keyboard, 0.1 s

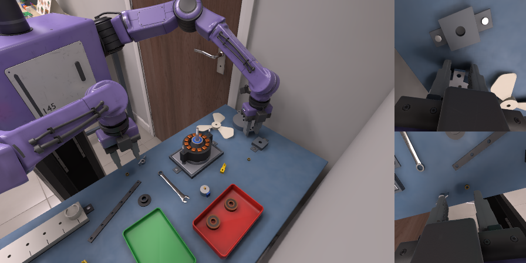R -201 467 382, 0 100 0, -79 0 -61, 46. L 216 524 574, 0 100 0, -97 0 -23, 32. Base. Camera 544, 1 68 73, 100 -1 0

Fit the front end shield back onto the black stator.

R> f6
